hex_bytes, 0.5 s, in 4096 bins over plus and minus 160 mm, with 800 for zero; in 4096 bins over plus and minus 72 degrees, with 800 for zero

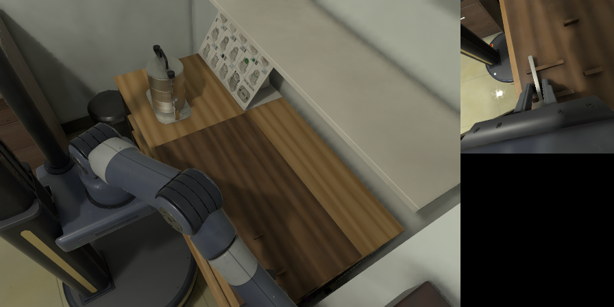R 114 884 194, -27 83 49, 87 -1 50, 22. Base. Camera 907, 5 80 59, 100 -7 0

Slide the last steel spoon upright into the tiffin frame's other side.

800800800800800800FF0800800800
